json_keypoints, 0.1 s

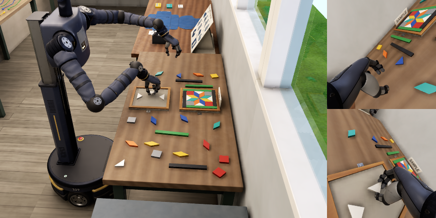R 519 -59 41, 0 -1 -100, 84 54 0, 23, tips 15 24 125, 24 69 125, 6 55 126, -10 41 61, -21 40 55. L 621 301 112, 1 0 -100, -97 26 -1, 42, tips 15 -18 124, 24 -75 125, 6 -75 125, -10 -40 66, -22 -39 59. Base. Camera 689 -1705 1095, -5 81 -58, 100 6 0
{"right": {"points": [518.9, -58.0, 160.6, 500.9, -70.7, 40.8, 536.9, -47.4, 40.5], "thumb": [14.7, 23.9, 124.6], "index": [24.1, 69.1, 125.4], "middle": [6.3, 54.6, 125.8], "ring": [-10.3, 40.9, 60.7], "little": [-21.2, 40.0, 54.7]}, "left": {"points": [619.8, 301.1, 232.2, 590.8, 309.0, 112.0, 650.4, 293.2, 112.4], "thumb": [14.9, -18.4, 124.3], "index": [23.9, -75.1, 125.4], "middle": [6.3, -74.9, 124.8], "ring": [-9.6, -40.1, 66.0], "little": [-21.6, -39.0, 59.0]}, "base": [0.0, 0.0, 0.000]}

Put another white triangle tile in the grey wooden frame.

{"right": {"points": [519.6, -27.6, 158.1, 508.8, -36.7, 38.1, 529.9, -18.5, 38.1], "thumb": [14.4, 28.7, 123.7], "index": [23.4, 65.3, 124.6], "middle": [6.3, 53.8, 125.0], "ring": [-10.0, 40.8, 61.2], "little": [-20.6, 40.0, 54.5]}, "left": {"points": [619.7, 300.9, 232.2, 590.5, 308.8, 112.0, 650.4, 292.9, 112.5], "thumb": [14.8, -18.5, 124.3], "index": [23.9, -75.0, 125.4], "middle": [6.3, -75.0, 124.8], "ring": [-9.6, -40.1, 66.2], "little": [-21.3, -39.3, 58.5]}, "base": [-0.2, 0.0, 0.000]}
